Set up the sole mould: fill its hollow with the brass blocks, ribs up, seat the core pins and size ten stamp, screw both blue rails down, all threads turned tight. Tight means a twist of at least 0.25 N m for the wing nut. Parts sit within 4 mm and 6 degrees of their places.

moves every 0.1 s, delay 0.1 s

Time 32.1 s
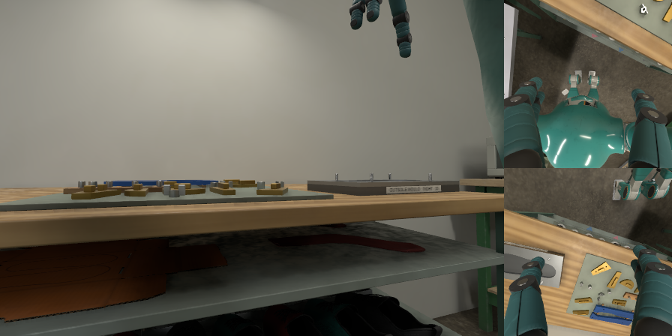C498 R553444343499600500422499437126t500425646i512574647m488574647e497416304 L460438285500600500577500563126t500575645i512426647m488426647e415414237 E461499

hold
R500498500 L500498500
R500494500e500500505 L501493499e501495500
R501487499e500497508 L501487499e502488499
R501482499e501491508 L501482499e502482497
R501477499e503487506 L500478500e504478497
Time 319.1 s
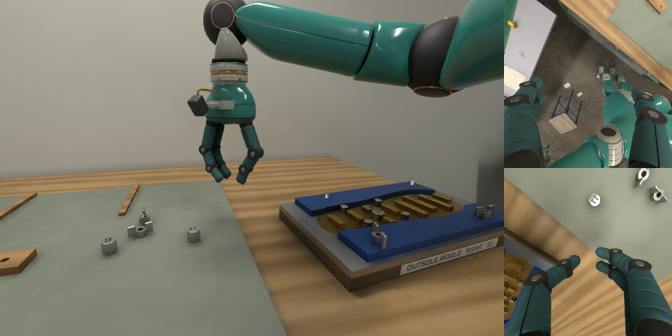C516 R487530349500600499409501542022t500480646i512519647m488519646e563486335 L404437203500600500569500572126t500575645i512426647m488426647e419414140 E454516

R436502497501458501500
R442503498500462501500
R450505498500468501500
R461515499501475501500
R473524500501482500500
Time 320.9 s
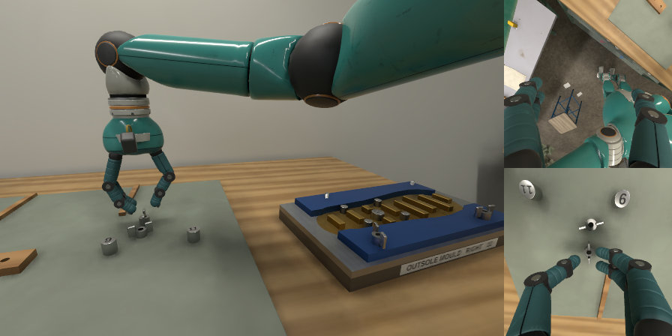C516 R451543347500600499409500458022t500480646i512519647m488519646e523490328 L404437203500600500569500572126t500575645i512426647m488426647e419414140 E454516

R500513500
R500510500
R500506500
hold
hold
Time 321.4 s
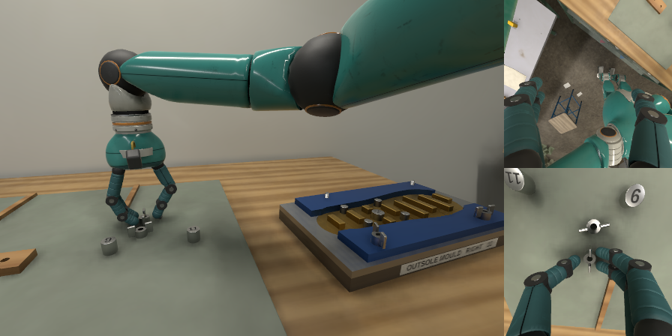C516 R451548347500600499410500457022t500480646i512519647m488519646e523492328 L404437203500600500569500572126t500575645i512426647m488426647e419414140 E454516

Rt500505500i500495500m500497500
Rm500496500
Rt500506500i500494500
Rm500496500
Rt500504499i500497499
Rt500511495i500491496m500493497
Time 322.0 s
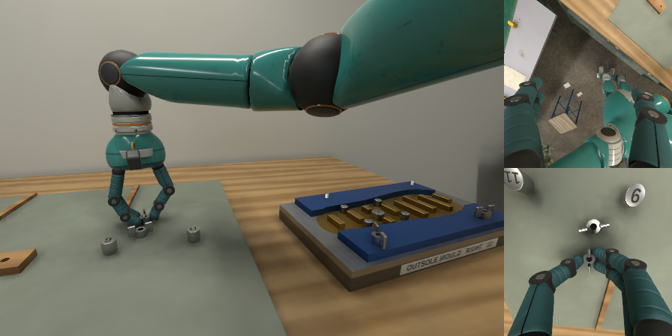C516 R451548347500600499410500457012t500485646i512515647m488515646e523492328 L404437203500600500569500572126t500575645i512426647m488426647e419414140 E454516

R500499500t500515493i500487495m500490496
R500493500t500511495i500489496m500494498
R500485500i500488496
R500473500m500497499
R502465500t500508497i500489496e502481506
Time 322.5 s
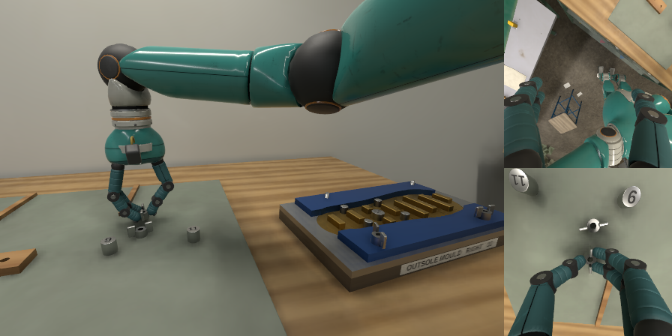C516 R451545347500600499410500457007t500488644i512514647m488511645e523491328 L404437203500600500569500572126t500575645i512426647m488426647e419414140 E454516

R510465502m500497499
R520474505t500507497i500490496m500498499
R532485507
R542495510t500506498i500491497m500499500
R552500512
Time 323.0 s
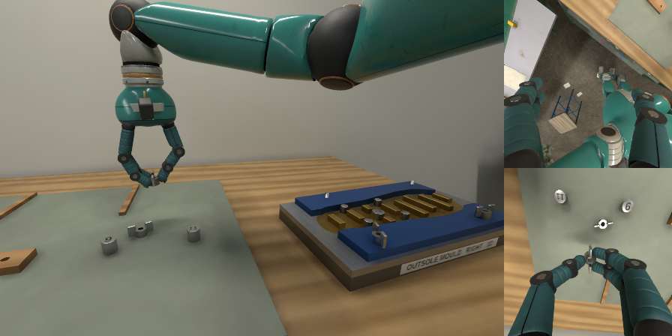C516 R462530350500600500410500456008t500488645i512514647m488511645e536484334 L404436203501600500569500572126t500575645i512426647m488426647e419414140 E454516

R560500514
R564500515t500506498
R565500515t500505498i500493497
R565500515m500500499
R565500515t500504499i500494498
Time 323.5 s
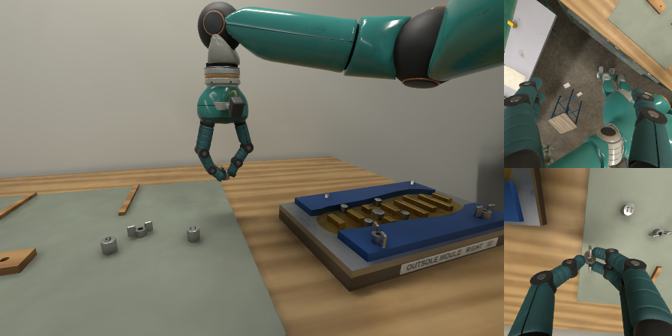C516 R491530357500600500410500456008t500488645i512514647m488511646e562483336 L404436203501600500569500572126t500575645i512426647m488426647e419414140 E454516

R565500515i500493497m500501500
R565499515t500505498i500492497m500499500e550472484
R564499515t500506497i500491497e545466481
R565499515m500498500e539464479
R565500515
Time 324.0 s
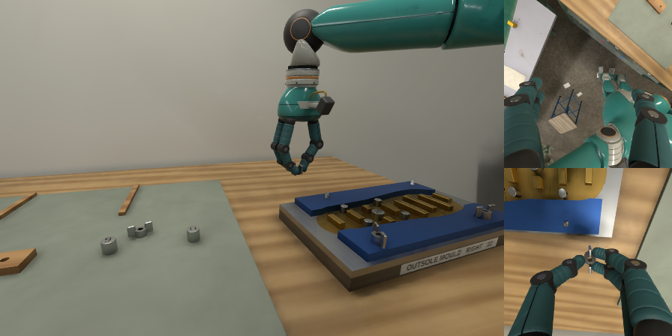C516 R529530366500600500410500456009t500488645i512514647m488512645e595466326 L404436203500600500569500572126t500575645i512426647m488426647e419414140 E454516

R565500516t500506498
R565498516i500491497
R565499515m500498499
R564499515
R562499515i500492498m500499500
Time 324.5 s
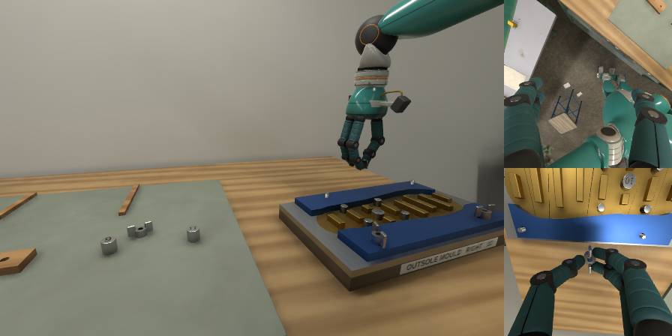C516 R560530373500600499410499457008t500487645i512514647m488511646e602448317 L404436203500600500569500572126t500575645i512426647m488426647e419414140 E454516

R553499512t500505498i500492497
R542500509i500493497
R527502506t500504499m500500499
R514504503i500494498m500501500
R505504501t500504499
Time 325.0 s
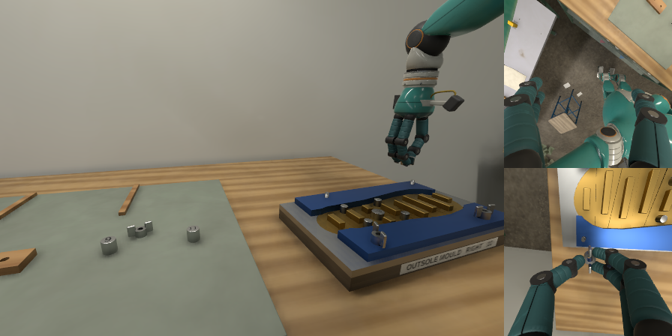C516 R586531380499600499410499457009t500487646i512514647m488512645e603442314 L404436203500600500569500572126t500575645i512426647m488426647e419414140 E454516

R501501500501500499500
hold
Rt500503498i500494498
Rt500503499
Rt500502499i500495498
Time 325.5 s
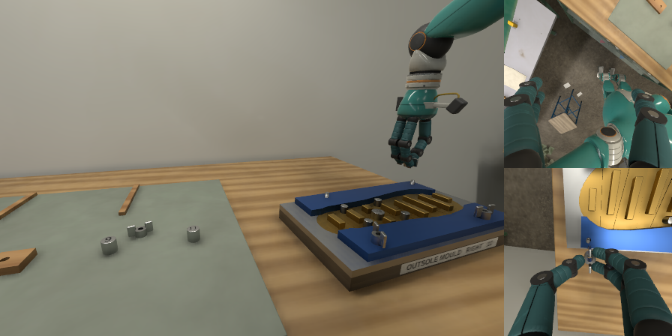C516 R587531380500600500410500457009t500487646i512514647m488512646e603442313 L404436203500600500569500572126t500575645i512426647m488426647e419414140 E454516

Rt500504499i500493498m500499500
Rt500505498
R500501499
R502505496
R505510493t500504499i500494498
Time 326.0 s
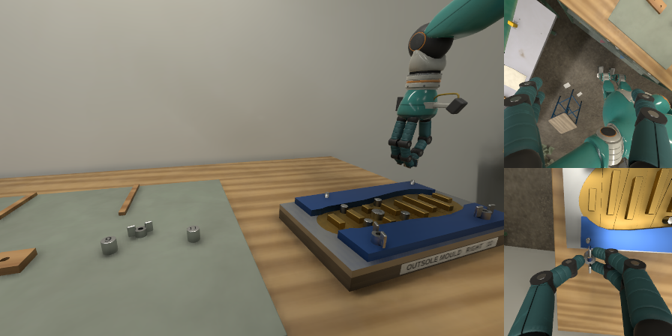C516 R587531380500600500410500457009t500487645i512514647m488512646e603442313 L404436203500600500569500572126t500575645i512426647m488426647e419414140 E454516

R506512492t500503499
R506512492
R503509495t500503499i500495498m500501500
R500505500t500502499
R499504502
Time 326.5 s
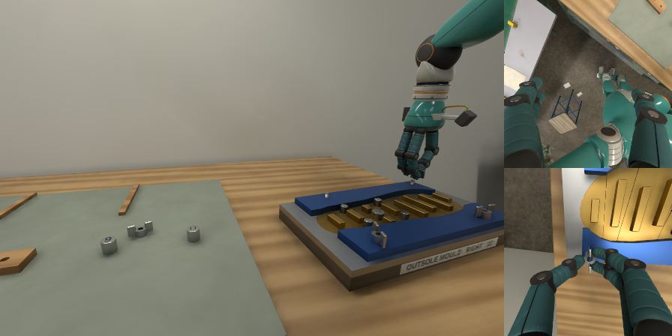C516 R589537376500600500410500457009t500487646i512514647m488512646e603441313 L404436203500600500569500572126t500575645i512426647m488426647e419414140 E454516

R499503502
R500504501t500504499i500495498m500499500
R500504500
R500503499
Rt500503499
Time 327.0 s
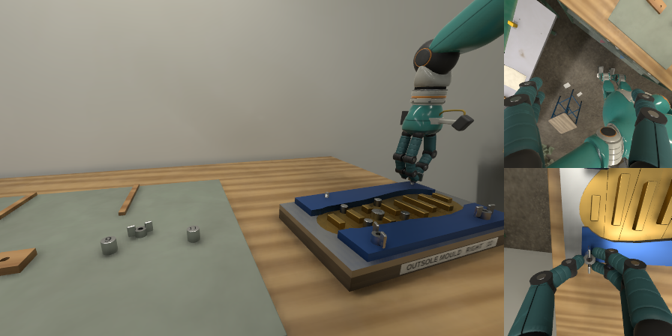C516 R589539377500600500410500457010t500486646i512514647m488512646e603443314 L404436203500600500569500572126t500575645i512426647m488426647e419414140 E454516

hold
hold
R501500500500511500500
R501501500500523501500
R501501500500534501500
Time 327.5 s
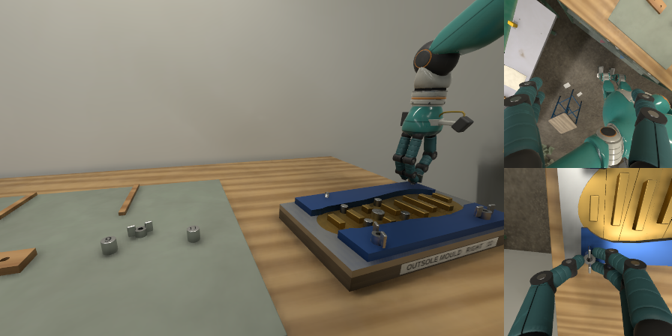C516 R589539376500600500406500467010t500486646i512514647m488512646e603443314 L404436203500600500569500572126t500575645i512426647m488426647e419414140 E454516

R501501499500542500500i500496499
R500501499500548500500
R500501499500551500500
R500501500501552501500
R500501500501552501500
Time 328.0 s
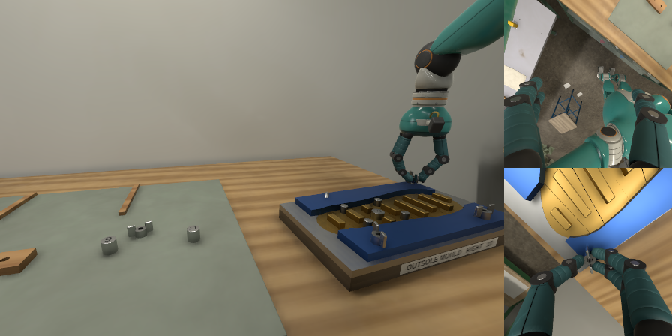C516 R589539376500600499408500539010t500486646i512513647m488513646e603442314 L404436203500600500569500572126t500575645i512426647m488426647e419414140 E454516

R500501499500552500500
R500501500500550500500
R500501500501543501500
R500500500501534501500
R500499500500519500500
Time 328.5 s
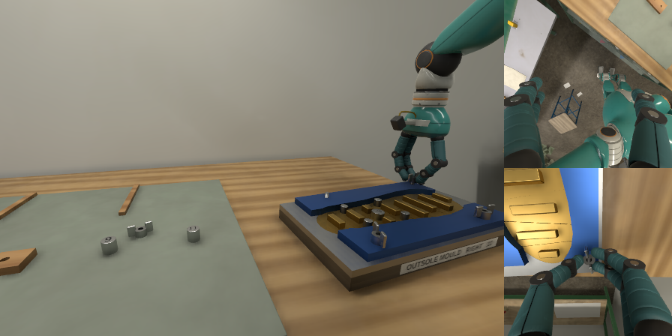C516 R589539376499600500479499598010t500486646i512512646m488513646e602441313 L404436203500600500569500572126t500575645i512426647m488426647e419414140 E454516

R500497501i500499499
R500495501500501500500
R500493501
Ri500498500
R500498500t500505498i500497500
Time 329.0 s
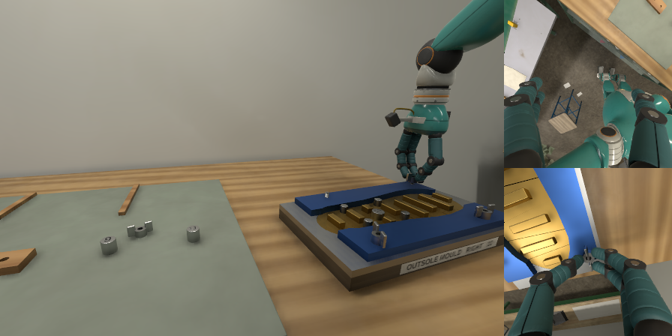C516 R589537376500600500490500600009t500486646i512512646m488513646e601440313 L404436203500600500569500572126t500575645i512426647m488426647e419414140 E454516

Rt500503499m500497499
Rm500499500
hold
Rt500501500
Ri500501500
hold
Rt500499501i500501501m500501500
R500500500t500485505i500515505m500514504
R500498500t500458506i500537505m500540505
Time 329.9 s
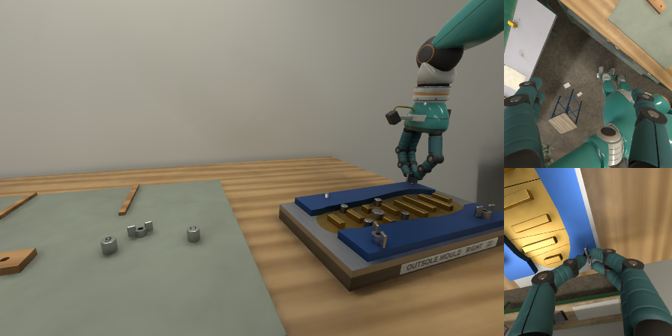C516 R589537376500600500490500600008t500488646i512511647m488514647e601440313 L404436203500600500569500572126t500575645i512426647m488426647e419414140 E454516

R500493500t500443500i500555500m500549501
R499489501500499500500t500455496i500542498m500540497
R496488502501493501500i500530494m500527494
R492490505503486503500t500487496i500514496
R487492508506477504500
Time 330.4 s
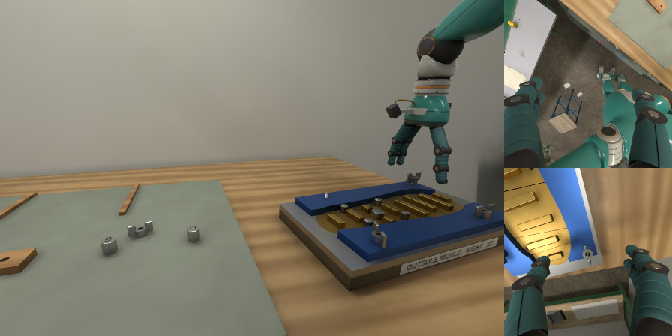C516 R588533376499600501486499599120t500430648i512566649m488567649e601437312 L404436203500600500569500572126t500575645i512426647m488426647e419414140 E454516

R483493511508470504500
R481493512509467504500t500500499
R482494512509469504500t500501500
R487495509507477503500
R492497505505486501500
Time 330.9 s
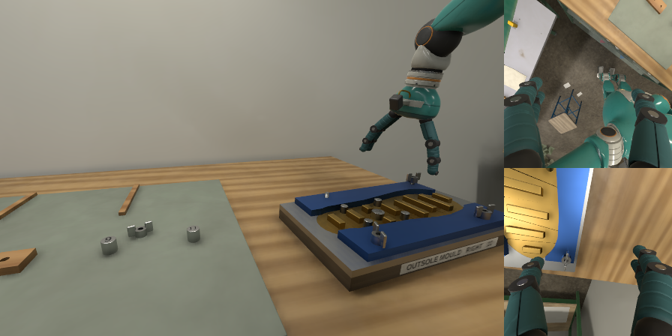C516 R579529382488599512440483578126t500425645i512573647m488574646e602437311 L404436203500600500569500572126t500575645i512426647m488426647e419414140 E454516

R496499502503493500500
R499500501501498500500
R500500500
hold
hold
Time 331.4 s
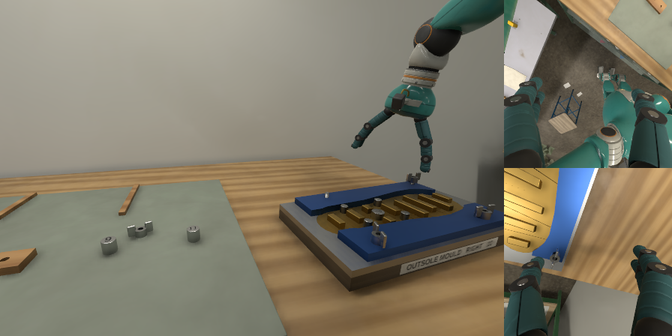C516 R577529383485598515430479569126t500425645i512573647m488574646e602437310 L404436203500600500569500572126t500575645i512426647m488426647e419414140 E454516

hold
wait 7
R499506501
R498512501
R498515501
R497513501
